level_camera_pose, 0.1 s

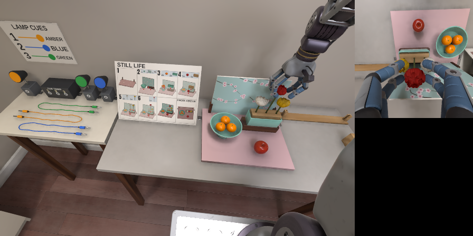R 412 434 496, 0 100 2, -99 0 11, 36, tips 19 -26 146, 18 25 146, -18 30 146, -18 -30 146. Base. Camera 703, 0 77 64, 100 0 0
R603608374500600502401500511036t500500500i500500500m500500500r500500500 B500500500

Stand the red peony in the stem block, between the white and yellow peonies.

R603610374500600502401500511035m500496500r500504499
